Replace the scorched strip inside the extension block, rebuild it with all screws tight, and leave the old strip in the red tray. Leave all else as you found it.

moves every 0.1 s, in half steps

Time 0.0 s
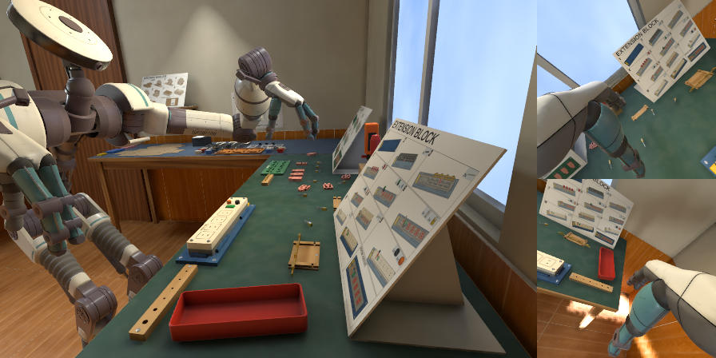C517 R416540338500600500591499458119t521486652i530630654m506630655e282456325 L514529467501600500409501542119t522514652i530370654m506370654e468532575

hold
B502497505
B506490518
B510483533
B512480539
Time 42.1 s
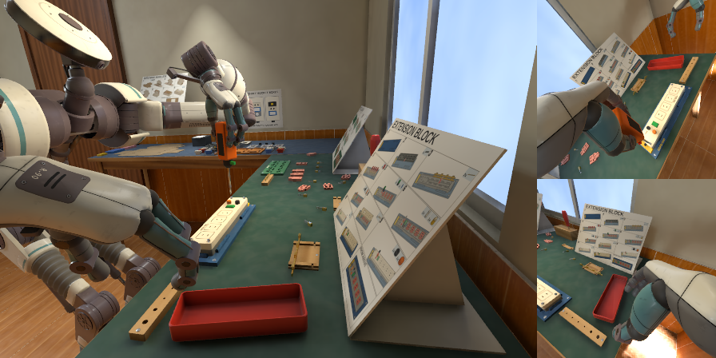C517 R459546322499592539600501501079t522508653i530608655m506608654e321490299 L467526448498600502425497567036t522471653i530415654m506414654e468515569

R506512610487506501500 L509478510
R507514613487506501500e518474504 L517486516500504500500
R507514613487506501500e531470505 L531494529500510500500e480500544
R508514611487506501500e541460507 L546498545498516499500
R507514613487506501500e556452512 L559496559498520499500
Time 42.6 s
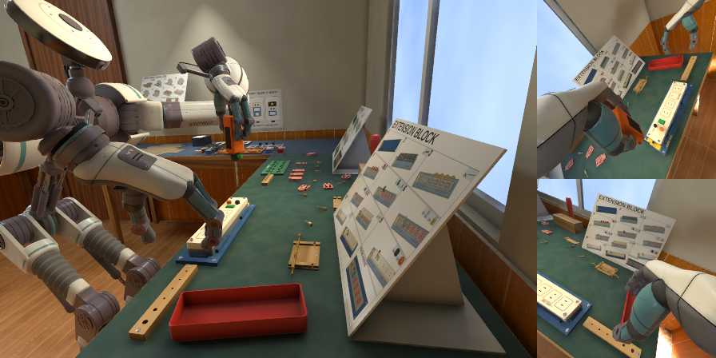C517 R461550351500596527600501494079t522508653i530608655m506608654e327482300 L473523454498600502431497572036t522471653i530415654m506414654e464514577

R507514613487508501500e567446517 L568498568498522499500
R508514611488508501500e578446522 L573498572497522501500
R508514611488506503500e589446526 L573498572497522501500
R508516611486506502500 L574498570498522499500
R508516611487506501500 L572498569498522499500
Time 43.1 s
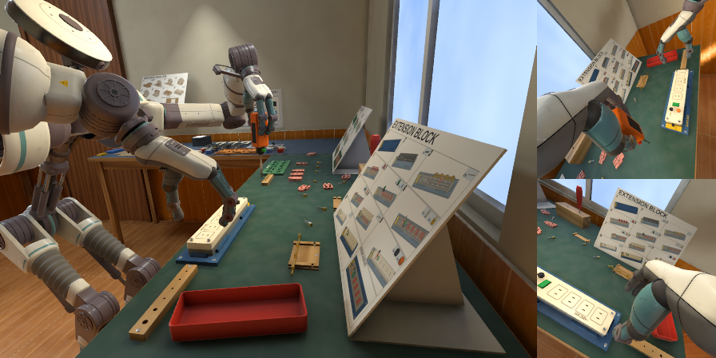C517 R463554381500599515599501487079t522508653i530608655m506608654e349468307 L492523472499600501447498585036t522471653i530415654m506414654e453517593

R508516611487506501500 L571498571498522499500
R508514609487506501500e620456560 L567498567498522499500
R508514604488506501500e618470564 L553498552499516497500
R506514595488506501500e608500553 L537498534499510497500
R504514570491504500500e583530530 L517498516501506498500
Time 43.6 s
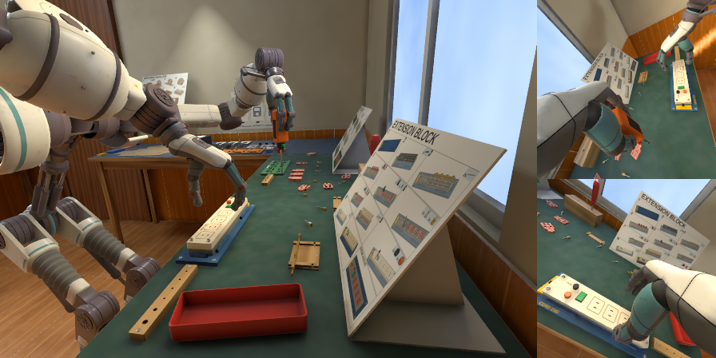C517 R465558409500600503598500481079t522508653i530608655m506608654e380459322 L508522488500600499462500593036t522471653i530415654m506414654e448519598

R502512545496502500500e552540510
R501514522e531540503
R500520511500500500500e521536498
R499514506e512524499 L500498500500500500500
hold
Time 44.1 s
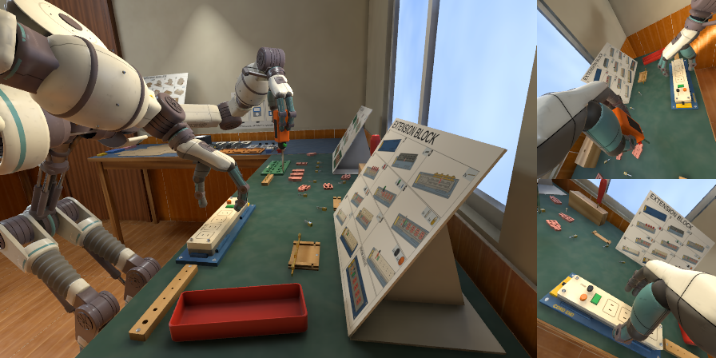C517 R466562415500600501598500480079t522508653i530608655m506608654e389468323 L509522488500600500463500593036t522471653i530415654m506414654e448519598

hold
R498500499500500500500
hold
hold
hold
R500512500t500501500
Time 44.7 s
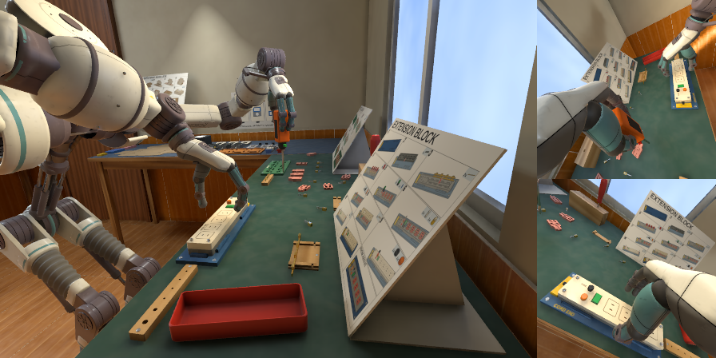C517 R465562415500600501598500480079t522508653i530608655m506608654e389468323 L509522488500600500464500593036t522471653i530415654m506414654e448519598

R498524499t500506500i500497500m500498500
R498532499497502501500t500502500i500499500m500499500
R497532501t500504500i500498500m500498500e515534496
R499528502500500500500t500499500e509550489
R498526499e505544489
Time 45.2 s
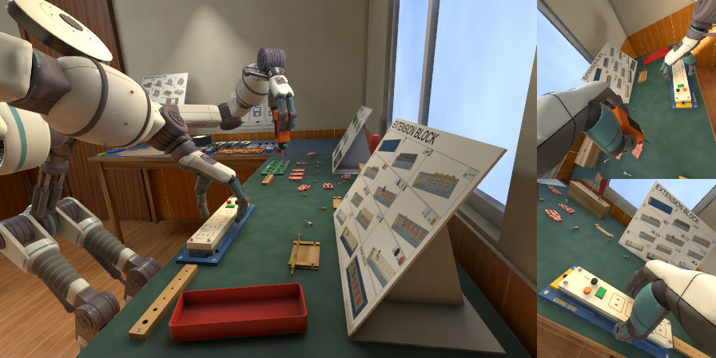C517 R465570415499600500598500479074t522512653i530606655m506606655e392475323 L509523489500600500463500593036t522471653i530415654m506414654e448519598

R500514500e504526495
Re500510496
hold
hold
Rt500502500i500499500m500498500
Rt500505500i500495500m500495500
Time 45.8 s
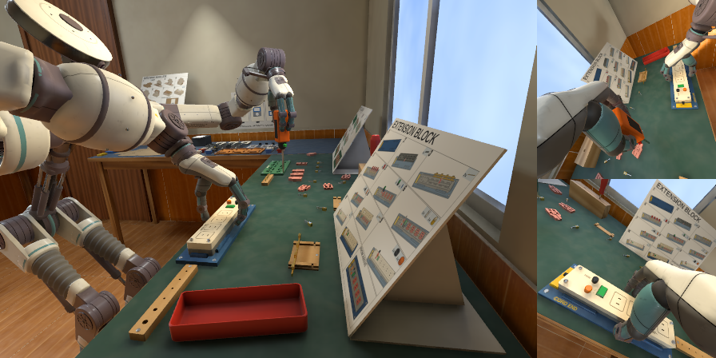C517 R465571415500600500598500479074t522511653i530605655m506606655e392478322 L509522488500600500463500593036t522471653i530415654m506414654e448519598

Rm500495500
Rt500505500i500495500m500495500
Rt500504500i500495500m500495500
Rt500504500i500495500m500495500
Rt500504500i500495500m500495500
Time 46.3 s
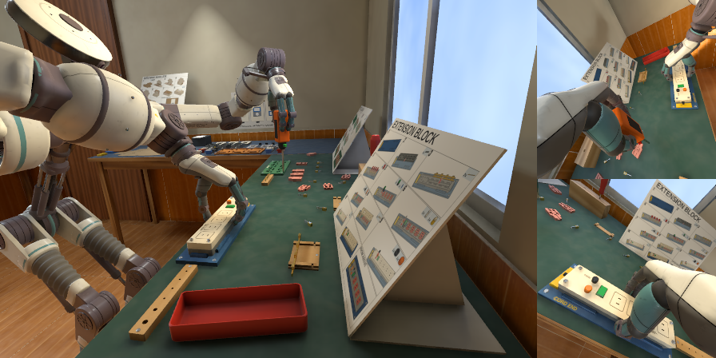C517 R465571415500600500598500479059t522518653i529597655m506598655e392478322 L509522488500600500463500593036t522471653i530415654m506414654e448519598

Rt499504500i500495500m500495500
Rt499504500i500499500m500499500
Rt500505499i500496499m500498499
Rt501516497i500489498m500495498
Rt502527495i500482497m500490498
Rt502530494i500481496m500490498
Rt502530494i500479496m500488498
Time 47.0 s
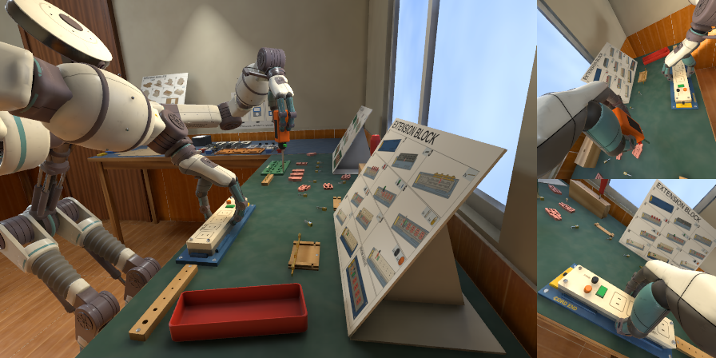C517 R465571415500600500598500479052t522522653i530594654m506595654e392478322 L509523488500600500464500593036t522471653i530415654m506414654e448519598

Rt502530493m500488497
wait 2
R500492500
R500484500
R500478500
R500474500
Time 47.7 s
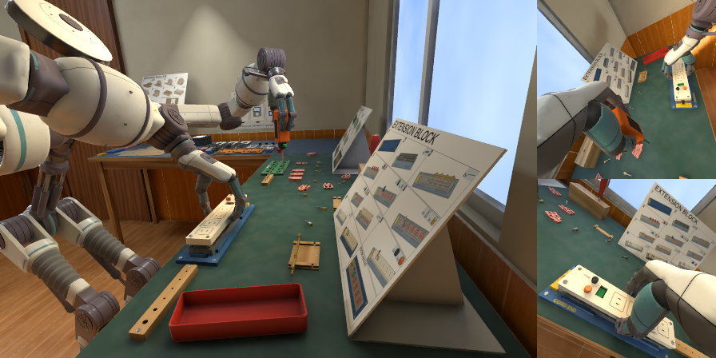C517 R465568415500600500598500479052t522522653i530594654m506594654e392477322 L509522488500600500464500593036t522471653i530415654m506414654e448519598

R500472500
R500476500
R500486500
R500494500
hold
hold
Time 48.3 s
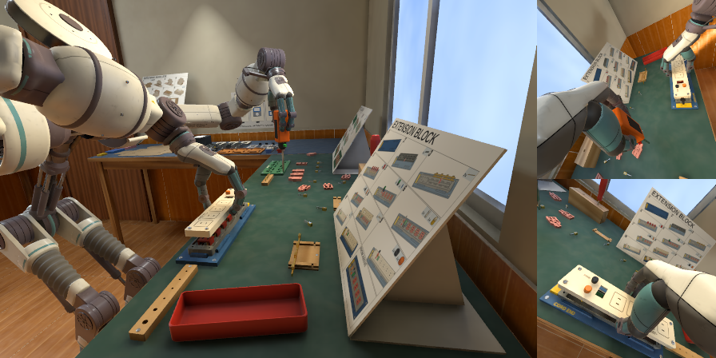C517 R465564415500600500598500479052t522522653i530594654m506594654e390474322 L509523488500600500463500593036t522471653i530415654m506414654e448519598

hold
R514500493
R533500486
R549504478501500503500e503510497
R558508473
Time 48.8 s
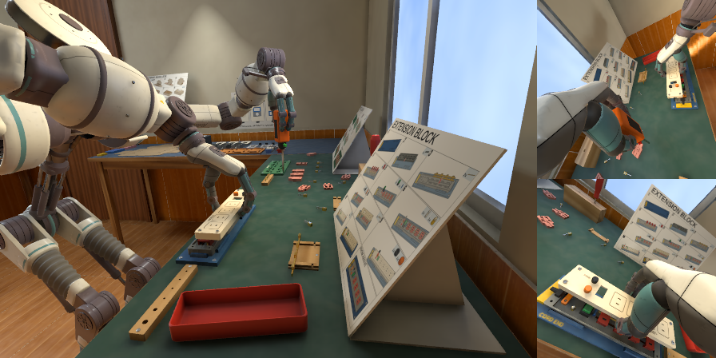C517 R473565412498600500598502479052t522522653i530594654m506594654e391474322 L509522489500600500463500593036t522471653i530415654m506414654e448519598

R561518472
R557526475
R554528478
R548526480
R538520484e514522504
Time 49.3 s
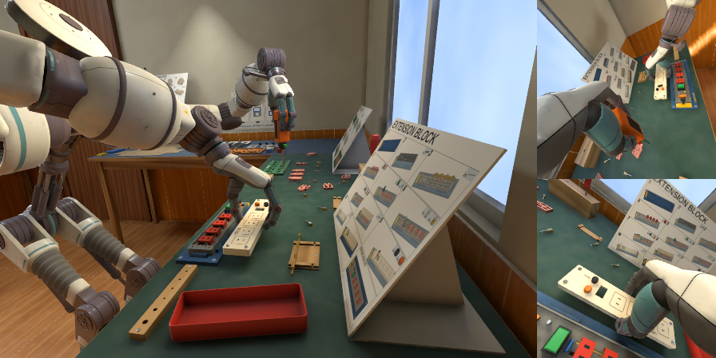C517 R488571406498600500598502479052t522522653i530594654m506594654e395478324 L509523488500600500463500593036t522471653i530415654m506414654e448519598

R528516486e507520499
R518516493e506510501
R510516498t503531493e507508503
R503518499
R500520500 Lt502469491
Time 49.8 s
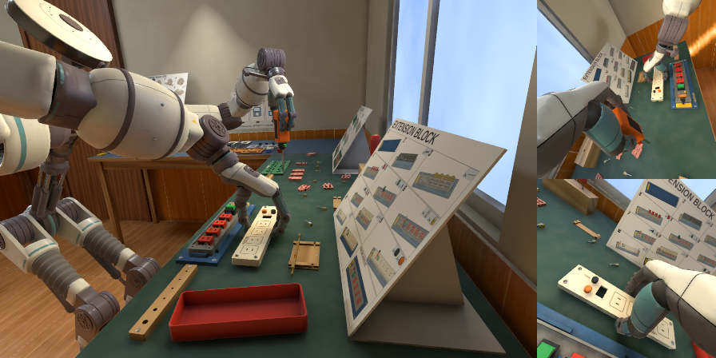C517 R491576404498600500598502479052t522522653i530594654m506594654e397482325 L509523489500600500463500593036t522471653i530415654m506414654e448519598

R500512500
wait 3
Rt501516498i500490499m500494499
Rt500501500i500500501m500499500
Rt500499500i500501500m500501500
hold
Rt500500499i500501500m500501500
Rt500499500i500501500m500501500
Rt500496500i500505500m500505500
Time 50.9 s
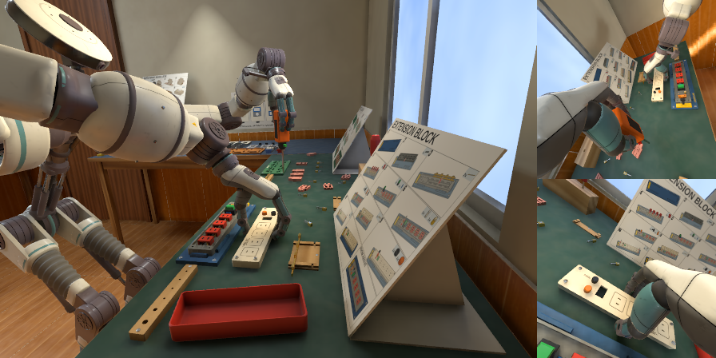C517 R491577404499600500598501479057t522518653i530596655m506596654e398483325 L509522488500600500464500593036t521471653i530415654m506414654e448519598

Rt500492500i500510500m500509500
Rt500491500i500514499m500510500
Rt500494500i500513499m500506500
Ri500509499m500502500
Ri500499500
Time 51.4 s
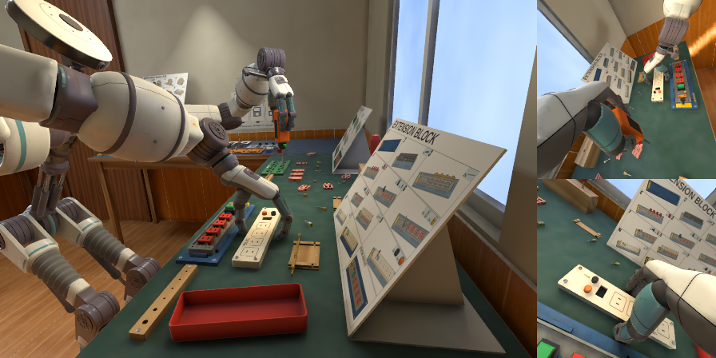C517 R491577404499600500598501479079t522509653i530612654m506605654e398483325 L509522488500600500463500593036t521471653i530415654m506414654e448519598

Ri500495501m500501500
Rt500501500
hold
Ri500498500
hold
R498494499t500496500i500502500m500504500
R498484499t500495500i500505500m500505500
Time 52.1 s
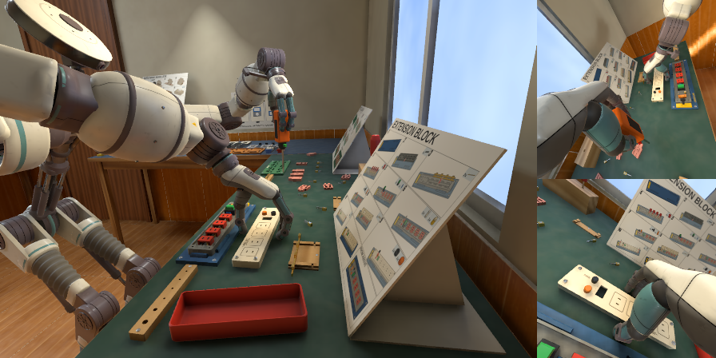C517 R491577404498600500598502479077t522510653i530606655m506607654e398482325 L509523488500600500463500593036t521471653i530415654m506414654e448519598

R500468500
R500454500i500502500
R500450500t500499500
R500460500
R500476500
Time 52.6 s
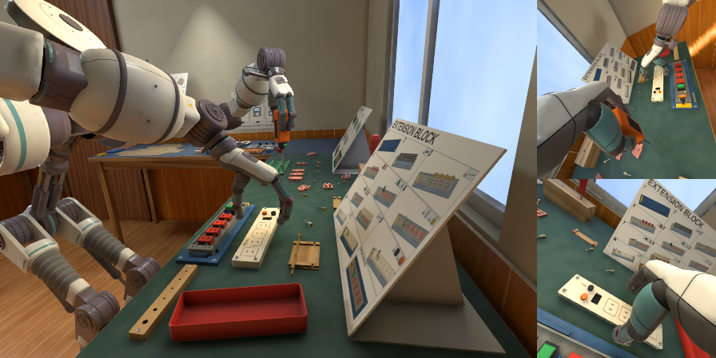C517 R491566404499600500598501479085t522505653i530611655m506611654e395476325 L509522488500600500464500593036t521471653i530415654m506414654e448519598

Re497502497
hold
hold
hold
Ri500501500m500499500
Rt500496501i498506501m500486498
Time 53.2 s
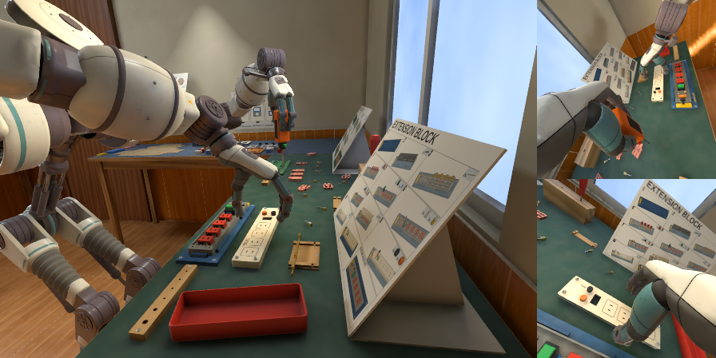C517 R491565404498600500598502479085t522505653i530611655m506611654e395477324 L509523488500600500463500593036t521471653i530415654m506414654e448519598

Rt500489501i495512500m501459478
Rt500485499i493514498m502450455
Rt500486498i494511498m502461450
Ri496507498m502484466
Rm501495485
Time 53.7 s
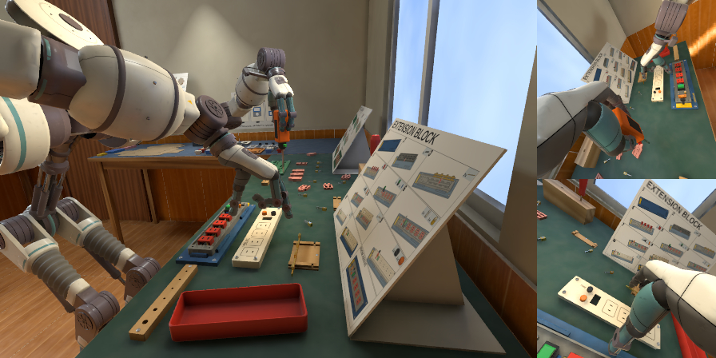C517 R491565404498600500598502479084t521487652i522629653m508555602e395476324 L509522488500600500464500593036t521471653i530415654m506414654e448519598

Rm501499492
Rm500500494
hold
hold
R484500493t500501500i500495501
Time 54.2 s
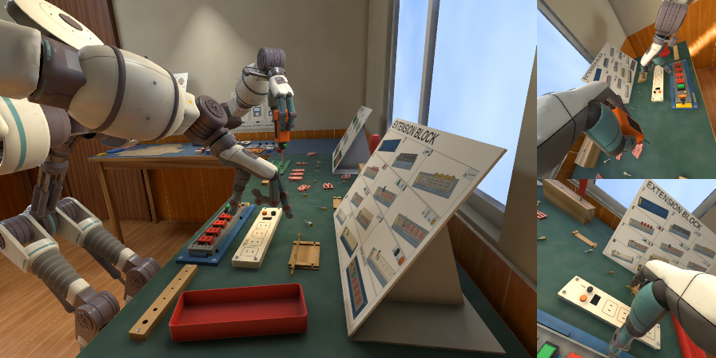C517 R491565404498600500598502479085t521486652i521629653m508554593e395476324 L509522488500600500464500593036t521471653i530415654m506414654e448519598

R465502485501500498500t500504501i500489502
R451502478499502497500t500507501i500487501
R443504477499502497500t500509501i500488501
R441506476499502497500t500510500i500489500
R443508475499502497500t500511500i500490500
